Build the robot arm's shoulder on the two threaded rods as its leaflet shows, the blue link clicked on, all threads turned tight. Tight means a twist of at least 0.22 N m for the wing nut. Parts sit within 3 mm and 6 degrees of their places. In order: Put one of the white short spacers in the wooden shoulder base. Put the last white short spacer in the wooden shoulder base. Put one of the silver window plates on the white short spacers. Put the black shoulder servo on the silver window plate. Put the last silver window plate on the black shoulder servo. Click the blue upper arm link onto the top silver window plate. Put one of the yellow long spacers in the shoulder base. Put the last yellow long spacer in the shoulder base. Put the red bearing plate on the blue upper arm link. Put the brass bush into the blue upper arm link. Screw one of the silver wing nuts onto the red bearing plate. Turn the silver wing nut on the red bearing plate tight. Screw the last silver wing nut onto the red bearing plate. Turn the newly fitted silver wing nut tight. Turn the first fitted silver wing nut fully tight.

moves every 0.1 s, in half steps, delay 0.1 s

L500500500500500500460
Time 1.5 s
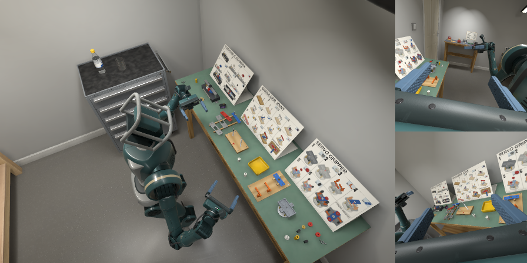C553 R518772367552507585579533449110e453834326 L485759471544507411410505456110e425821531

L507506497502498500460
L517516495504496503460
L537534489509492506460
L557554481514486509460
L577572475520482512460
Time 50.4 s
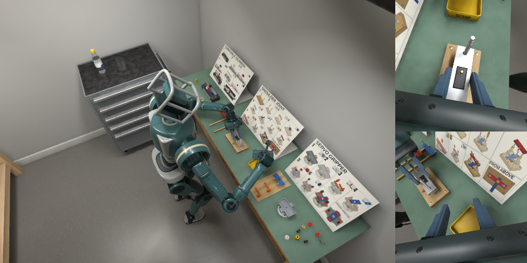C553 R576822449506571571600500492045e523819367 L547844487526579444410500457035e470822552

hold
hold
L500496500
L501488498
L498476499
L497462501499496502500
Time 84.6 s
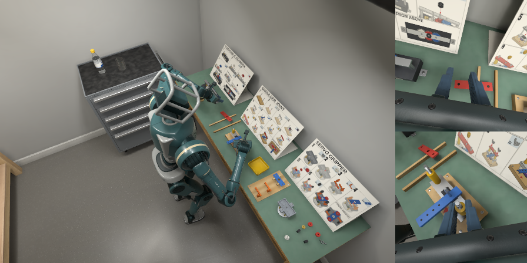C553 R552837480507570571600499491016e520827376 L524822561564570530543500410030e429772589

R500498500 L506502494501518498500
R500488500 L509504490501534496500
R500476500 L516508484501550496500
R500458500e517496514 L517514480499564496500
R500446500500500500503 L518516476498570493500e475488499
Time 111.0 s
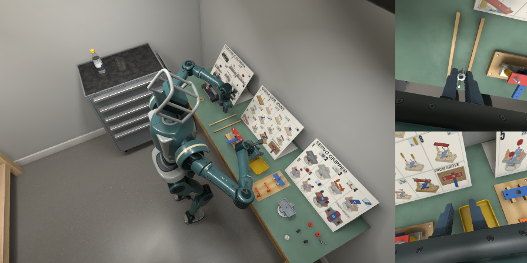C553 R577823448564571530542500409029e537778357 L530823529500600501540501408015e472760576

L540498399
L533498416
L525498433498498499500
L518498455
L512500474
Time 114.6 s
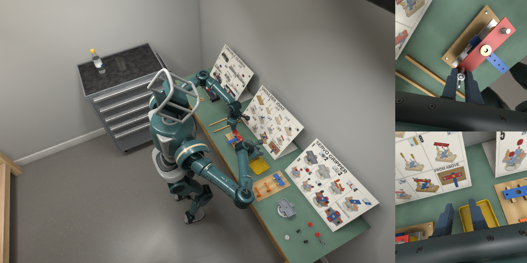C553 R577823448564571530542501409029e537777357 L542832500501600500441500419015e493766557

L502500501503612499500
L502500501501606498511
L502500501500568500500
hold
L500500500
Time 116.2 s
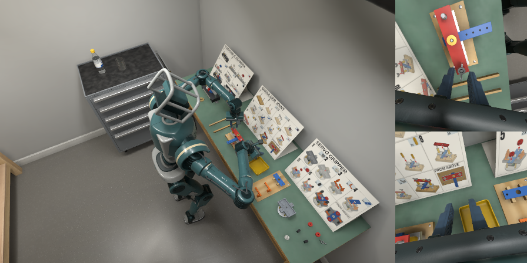C553 R577823448564571530542501409029e537777357 L542826501501600499400501509026e492764557

L470500497
L471502497
L484508499
L496516501
L500514506
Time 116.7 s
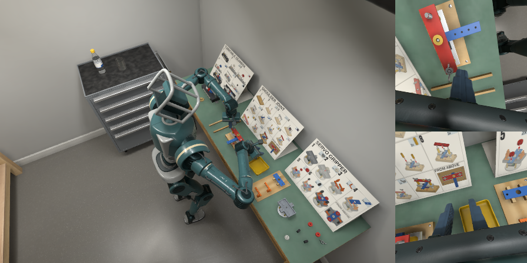C553 R577823448564571530542501409029e537778357 L536827500501600500400501509000e491763559

L503508516
L514504528
L528502532
L538500520
L545500504
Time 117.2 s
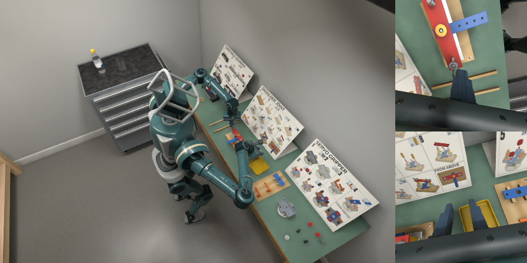C553 R577823448564571530542501409029e537778357 L539829505500600500400500509000e489764561

L545500485
L534500467
L512498456
L492498453
L471498459
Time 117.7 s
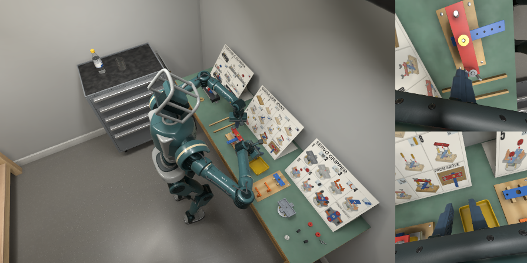C553 R578823448564571530542500409029e537778357 L547829500500600501400500509000e495765553

L457500476
L453500502
L456500520
L472500537
L491502548
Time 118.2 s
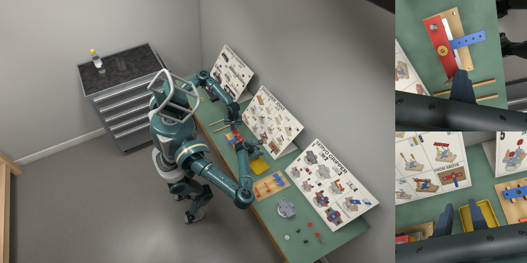C553 R578823448564571530542501409029e537778357 L538829497501600500400501509000e493764557

L515502547
L532500537
L543500516
L546500494
L541500475
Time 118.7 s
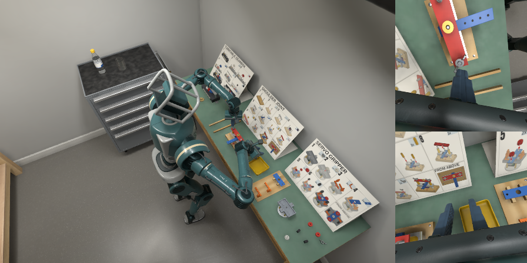C553 R577823448564571530542500409029e537778357 L541829506500600500400500509000e490765560

L525500460
L502500454
L483498455
L464498468
L453500489
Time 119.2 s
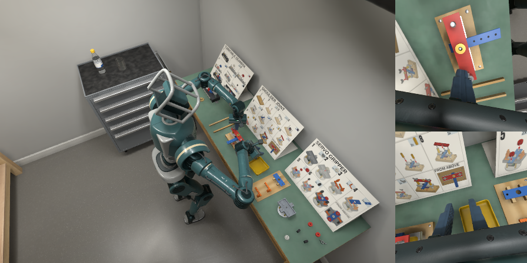C553 R578823448564571530542501409029e537778357 L546829497500600500400500509000e496765552

L454502513
L463502530
L482500543
L502500547
L523500541e490494512
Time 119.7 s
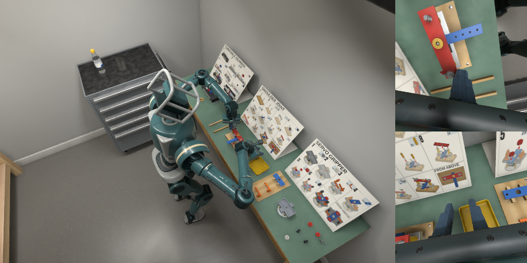C553 R577823448564571530542501409029e537778357 L536829500501600500400501509000e491765559

L539500529
R500500500 L547500504
L547500485
L534500467
L514500454
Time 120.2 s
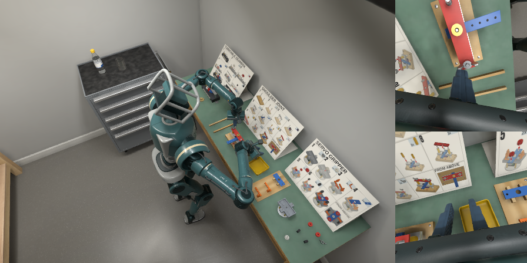C553 R577823448564571530542501409029e537778357 L545829504500600500400500509000e492765557

L492500453
L473500460
L459500479
L452500500
L456500520
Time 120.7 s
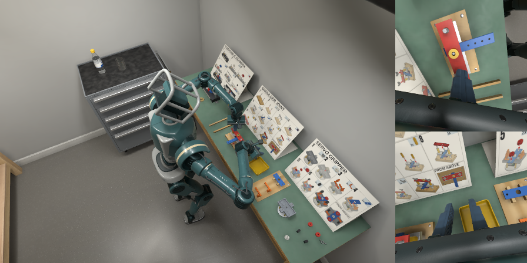C553 R577823448564571530542501409029e537778357 L544829495500600501400500509000e495764553

L472500537
L494500546
L515500547
L533500536
L545500518
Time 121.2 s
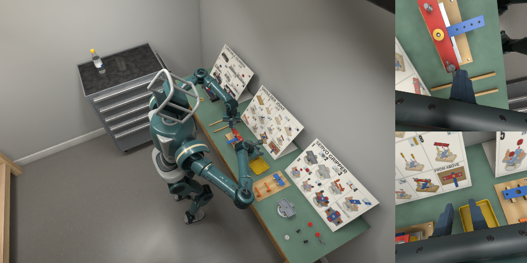C553 R577823448564571530542501409029e537778357 L537829504500600500400500509000e489764561

L546500494
L541500475
L523500459
L502498453
L480498456
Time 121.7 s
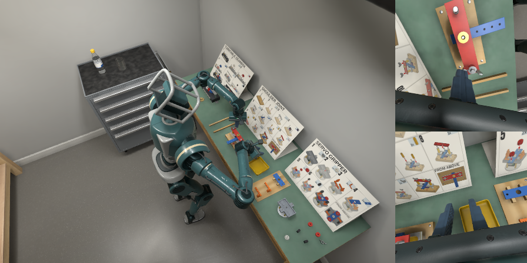C553 R577823448564571530542501409029e537778357 L547829502500600501400500509000e494765554

L469500465
L474500481
hold
L500492500
L506486502
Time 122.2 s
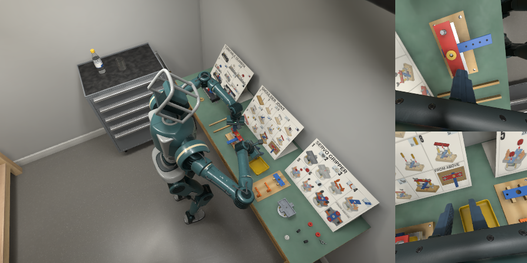C553 R577823448564571530542501409029e537778357 L543829494501600500400501509000e496765553

L508488502
hold
hold
hold
R506500489497496501500 L497490501
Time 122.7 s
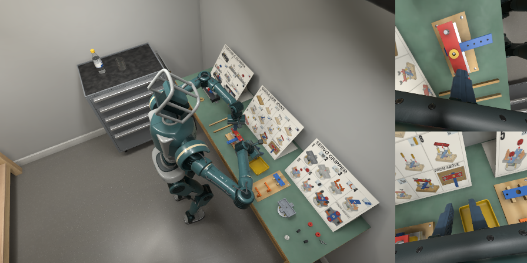C553 R577823448564571530542501409029e537778357 L544827495500600500400500509000e496764552

R512502474496490505500 L496480505498498499530
R521502452495480509500 L495476517494492500500
R528502431494470513500 L490476532489484501500
R533502414491464516500 L481480553481474500500
R536500405489460515500 L475486567475468499500e431504579
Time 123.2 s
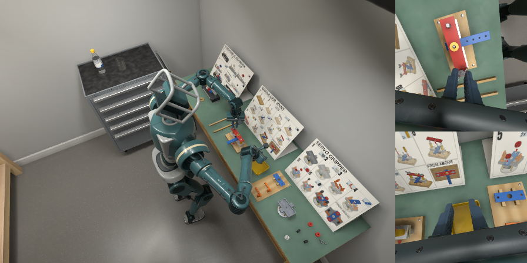C553 R581823441557575534552499415029e528774348 L543823497500600497400501504013e492763557

R538500401487458515500 L470492583470462497500
R535502396487456515500 L469494593466456496500
R530502390485454514500 L469500599465452491500
R526502384481452513500 L470504602466452487500
R520504383478450510500 L469504604465452485500
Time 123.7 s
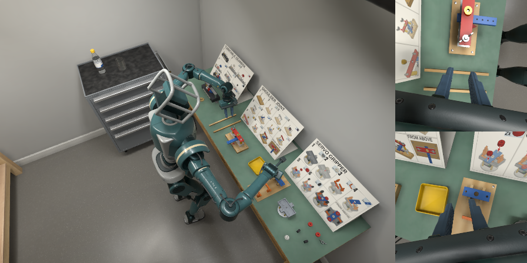C553 R592824410528587540582500442029e518770341 L534820521512595470406501466030e466768580

R517506380478448510500 L471506606467452483500
R509508377477448507500 L474506603471454480500
R504506373474448504500 L479506594475458480500
R499506372472448502500 L481506580481464481500
R494508372470448501500 L484504564486472485500
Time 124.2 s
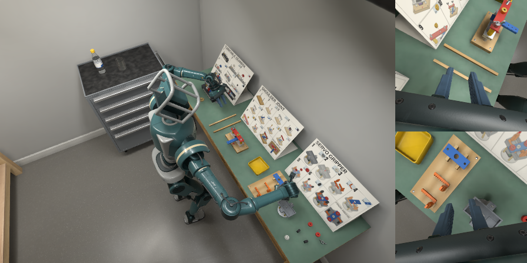C553 R596825377505596528599500485029e520771342 L527822548543579457429500429030e430774589

R491510376471450499500 L490504545491480489500
R490508384474454496500 L495504530494486492500
R489508402478460495500 L498502514
R491508422482468496500
R495506444487478496500
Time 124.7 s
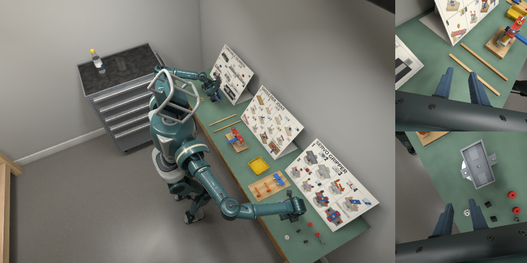C553 R594827346499600507596499527029e519770341 L524823560558571459443500418030e418774588

R496506465492486498500 L500500500
R497504484496492499500
R499502496
hold
hold
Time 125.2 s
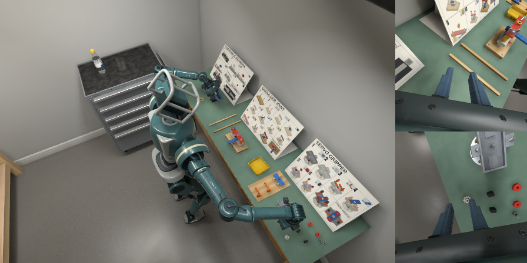C553 R593828337500600500592500539029e517770340 L524823560558571459443500418030e418774588

R500500500
B500497502
B499492505
B498487508
B498482510
B497478513
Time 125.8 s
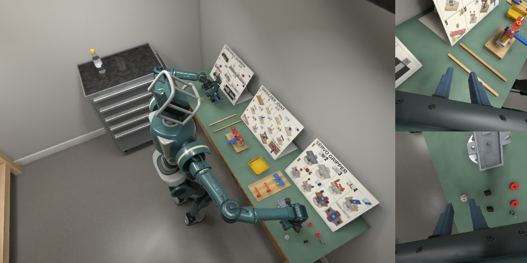C553 R595828337500600500592500540029e520770338 L524823558558571460444500417030e417774585

B497474516
B496471518
B496468519
B496465520
B496463522
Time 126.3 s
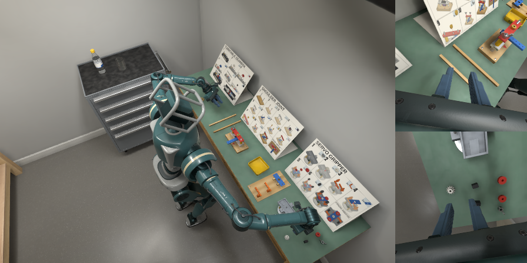C553 R608828332500600500589500546029e531770330 L522823548561571464449500414030e414774569

B496463522
B496463522
B496463522
B496463522
B496465521
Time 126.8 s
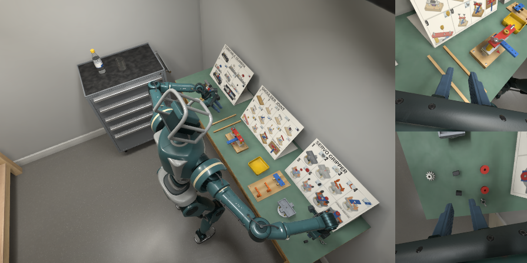C553 R625828327500600500584500554029e548770318 L521823535564571469457500410030e412774548

B496468520
B497471518
B497474516
B497478513
B497482511
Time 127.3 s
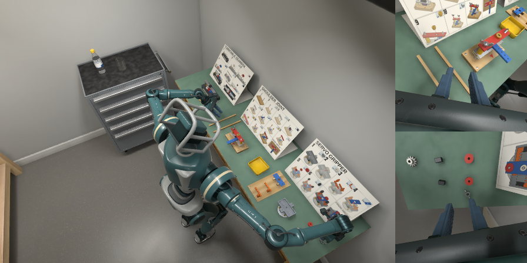C553 R637828324500600500581500559029e563770310 L521823525565571473462500407030e411774529

B498487508
B499491505
hold
hold
hold
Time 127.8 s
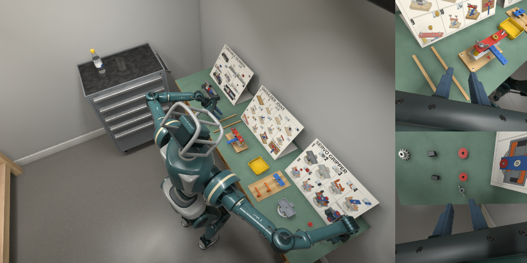C553 R643828323500600500579500561029e569770307 L521823521566571475465500406030e411774522

hold
hold
R503512499
R504526500
R504548500
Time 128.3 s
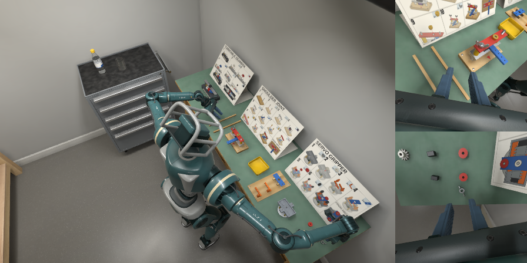C553 R643830323500600500579500561029e569770307 L521823521566571475465500406030e411774522

R504566500
R503568499
R502558501
R502540501
R502526501
